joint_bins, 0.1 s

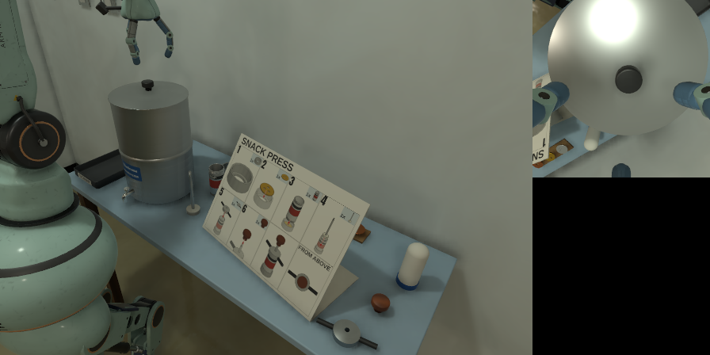R joints 16 -9 104 2 76 -16, 340 -89 445, 0 -1 -100, 100 0 0, 92, tips 0 -54 147, 47 27 147, -47 27 147. Torso joints 245. Base. Camera -567 -616 727, 81 16 -56, 22 -97 4

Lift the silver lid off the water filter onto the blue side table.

127 128 129 127 127 145 148 128 128 128 127 127 128 129 128 128 128 128 128 128
